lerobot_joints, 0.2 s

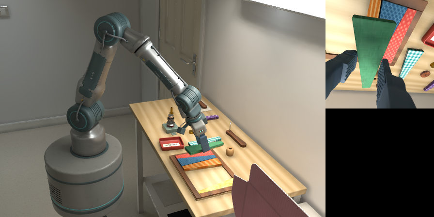R joints 64 16 117 33 41 -61, 325 -408 122, 40 0 -92, 43 88 19, 40. Torso joints 137. Base. Camera -595 -1108 844, 63 64 -45, 72 -70 1
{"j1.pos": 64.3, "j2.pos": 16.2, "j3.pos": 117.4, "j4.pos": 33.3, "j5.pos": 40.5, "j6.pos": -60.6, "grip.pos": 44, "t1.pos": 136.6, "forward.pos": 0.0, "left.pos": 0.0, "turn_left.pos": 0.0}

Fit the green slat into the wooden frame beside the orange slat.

{"j1.pos": 69.2, "j2.pos": 21.5, "j3.pos": 116.8, "j4.pos": 39.6, "j5.pos": 39.3, "j6.pos": -68.2, "grip.pos": 34, "t1.pos": 136.6, "forward.pos": -0.1, "left.pos": -0.2, "turn_left.pos": 0.0}
